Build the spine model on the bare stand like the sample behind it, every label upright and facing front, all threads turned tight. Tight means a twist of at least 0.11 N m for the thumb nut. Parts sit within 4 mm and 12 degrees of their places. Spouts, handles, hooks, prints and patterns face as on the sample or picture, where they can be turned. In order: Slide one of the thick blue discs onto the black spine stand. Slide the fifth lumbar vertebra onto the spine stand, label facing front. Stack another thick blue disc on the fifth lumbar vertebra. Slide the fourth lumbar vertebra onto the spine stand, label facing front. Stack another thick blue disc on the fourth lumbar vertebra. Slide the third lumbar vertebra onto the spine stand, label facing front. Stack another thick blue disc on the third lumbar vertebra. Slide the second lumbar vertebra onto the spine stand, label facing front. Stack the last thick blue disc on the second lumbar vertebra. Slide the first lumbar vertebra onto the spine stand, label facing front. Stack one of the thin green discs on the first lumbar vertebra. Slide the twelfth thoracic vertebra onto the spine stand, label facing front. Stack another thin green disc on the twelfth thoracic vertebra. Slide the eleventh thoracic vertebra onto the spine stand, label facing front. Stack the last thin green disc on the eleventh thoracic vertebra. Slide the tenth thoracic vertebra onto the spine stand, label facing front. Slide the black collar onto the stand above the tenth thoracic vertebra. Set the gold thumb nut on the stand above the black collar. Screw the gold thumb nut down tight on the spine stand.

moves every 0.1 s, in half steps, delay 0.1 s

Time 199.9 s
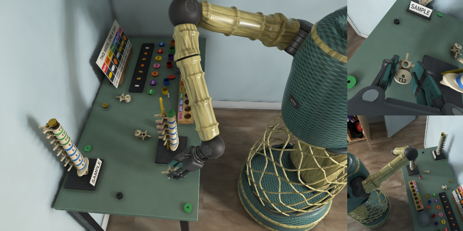C550 R481737383436577503505500600040e502616469

R498394507500502503500e530430538
R496392511e532432544
R495394512501502502500e533436545
R493394516e535440547
R493394516500504500500e536442548
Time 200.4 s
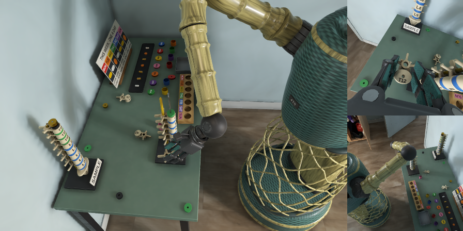C550 R480708387435576504507500600040e511598482

R493394519e536446551
R494396521501502502500e536452551
R492396525e538456554
R492398528500502500500e538460557
R492398533e538462560
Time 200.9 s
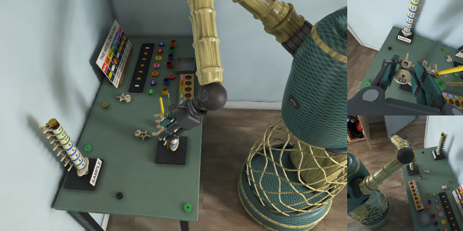C550 R478682393435576505509500600040e521584497

R491400539500502500500e539466561
R494404545e539472564
R496412554502504499500e537480568
R501428560e534486568
R505452561502504499500e529494565
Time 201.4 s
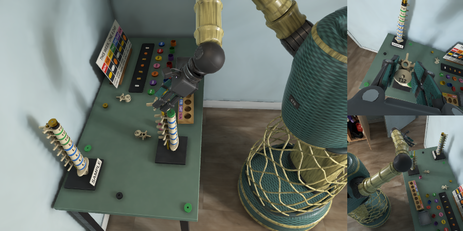C550 R477657407436576507510500599040e531578516

R507474557e522498557
R508492546500502500500e515502545
R508502530500502500500e509502529
R506504516
R502502506
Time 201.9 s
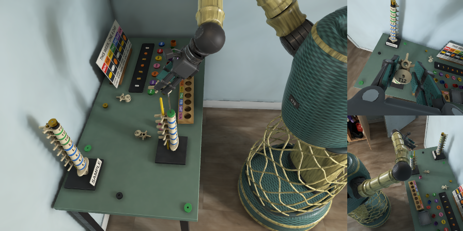C550 R479654418436576508512500599040e535578527

R501500502
hold
hold
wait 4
R500506500
R501514502500502500500
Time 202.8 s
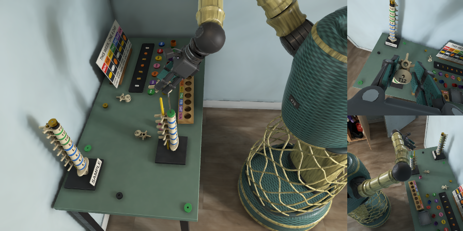C550 R479655418436576508512500599040e535578528

R501520502
R500524500
R500522497
R502516499e492508497
R502510499e492508499
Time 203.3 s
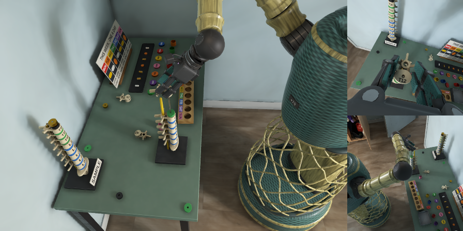C550 R479660418436576509513500599040e533579526

R500506500
hold
hold
hold
R500506500
R500516500
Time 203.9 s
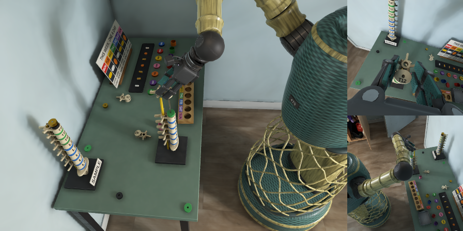C550 R479662419436577508513500599040e533580526

R502534499
R502548499
R500560500e476520487
R500566500e470526486
R500564500e474524485
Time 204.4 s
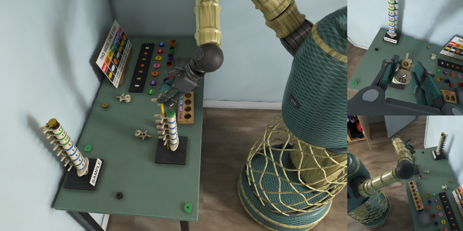C550 R479675419436576509513500599040e528584523

R502556499e479520484
R502542499e482514489
R503530500e488510492
R501518502e493508495
R500508500
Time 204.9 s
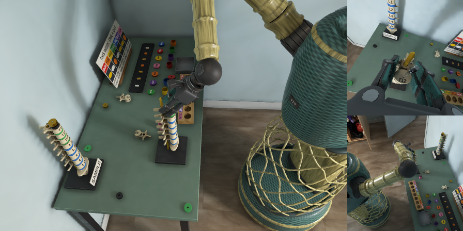C550 R479686419436576509513500599040e523587520

R502502499
hold
hold
R500502500500500500511
hold
hold
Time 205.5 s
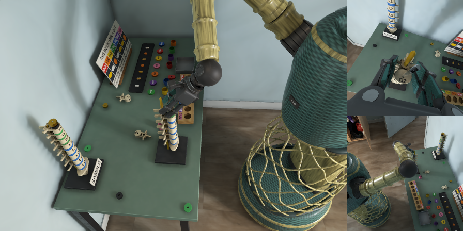C550 R479687419436576508513500599051e523588520

hold
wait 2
R502500499
R509498498
R519496497
R536492496
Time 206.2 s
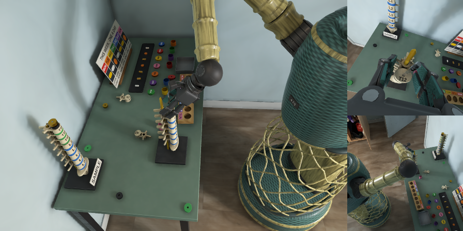C550 R482686418436576508513500599052e524587520

R550488491e511484488
R562492484500502500500e508482475
R564504477500506500500e502482456
R553528457502508499500e489490423
R538550436502510499500e474504393
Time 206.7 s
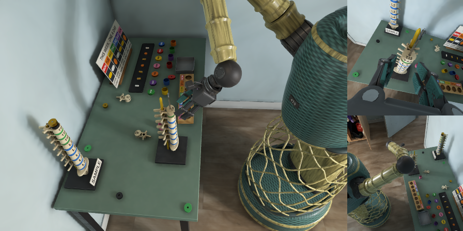C550 R497687412436576511517500599052e525582509

R522562424500510497500e467518381
R509566421499508498500e467528384
R499564419500506500500e468536388
R494562416500504500500e471542396
R488562415e475546403
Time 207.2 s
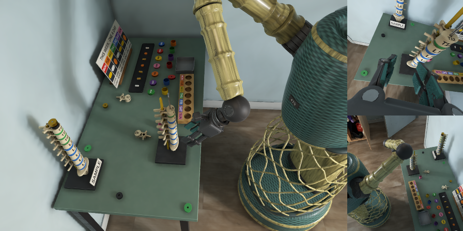C550 R499705390438577516524499597052e516591477

R485562418497500500500e479548410
R484562419497500500500e481552413
R482564421e484556416
R482566421500500500500e488560418
R483568425e491562421
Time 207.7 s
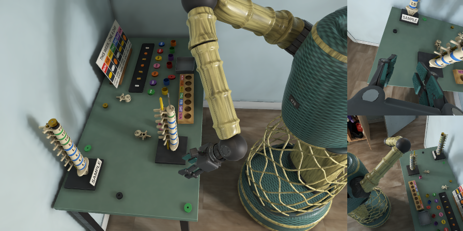C550 R494723368439577517526499597052e512606452

R487570429498502501500e493564424
R490570435e496562430
R494566447498500501500e499558440
R495558460498500501500e499550453
R496546474e498540467
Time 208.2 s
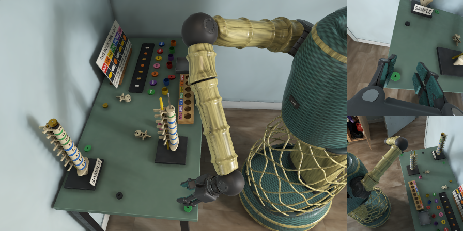C550 R492742352438577518527499596052e511622433

R498534486498500501500e499526480
R502524493e500518487
R500510497
R498504501500500500500
R498500501
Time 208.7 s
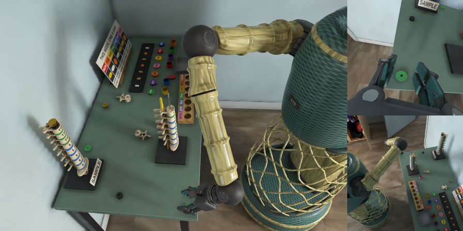C550 R492747349438576518528500596052e511627430

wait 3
R500500500
hold
hold
R500506500
R500514500
R498526501500498500500
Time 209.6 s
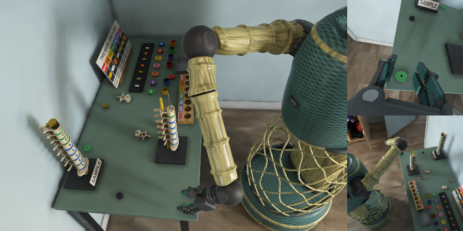C550 R492749349438576518528500596052e511627429

R497536503
R497534503e493526495
R497526500e493522498
R498518501
R498508501
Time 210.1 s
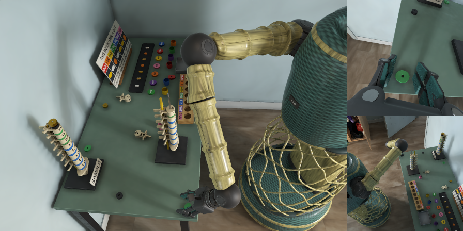C550 R491757350438576517527500596052e510633428

hold
hold
R502500499500500500476
R502500499
hold
hold
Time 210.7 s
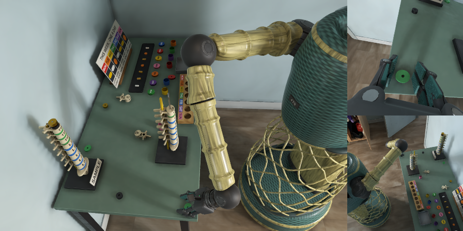C550 R491757350438576517527500596037e510633428

hold
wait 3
R500498500
R500490500
R500480500
R501460502
